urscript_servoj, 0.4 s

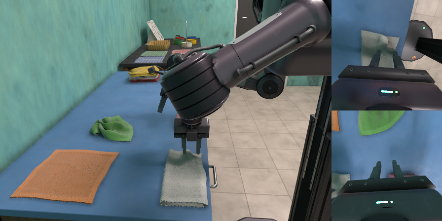R joints -7 -5 8 113 -4 -86 -8, 475 -248 865, 35 2 -94, 5 -100 -1, 32. L joints 64 23 -99 103 -65 -26 76, 338 -5 813, 1 -17 -98, -100 -4 0, 35. Torso joints 784. Base. Camera 324 715 1285, 12 -91 -41, -99 -12 -4
servoj([-0.1273, -0.0949, 0.1406, 1.9799, -0.0678, -1.4924, -0.1467]) # right
rq_move(180) # right
servoj([1.1099, 0.4057, -1.7296, 1.7958, -1.1328, -0.4535, 1.3204]) # left
rq_move(174) # left
set_torso([0.784])
set_base([0.000, 0.000, 0.0000])

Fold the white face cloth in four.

servoj([1.0864, 0.4395, -1.7627, 1.8085, -1.0823, -0.4787, 1.2860]) # left
rq_move(181) # left
set_base([0.000, 0.000, 0.0002])
